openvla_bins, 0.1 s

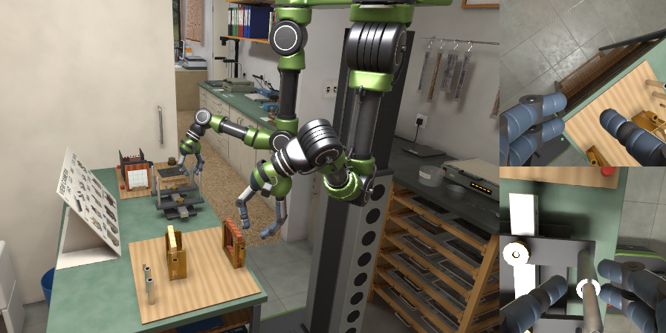R -251 22 1507, -2 92 40, 84 -20 51, 25, tips 0 -22 145, 12 21 146, -12 21 147. L 15 135 786, -28 92 27, -92 -33 19, 28, tips 0 23 145, 12 -22 147, -12 -22 147. Base. Camera 1605, 4 -93 -38

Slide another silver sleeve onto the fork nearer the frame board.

128 116 123 128 129 128 52 128 128 128 128 128 128 128 128 128 128 128 128 128 128 128 60 128 128 128 128 128 128 128 128 128 128 128 128
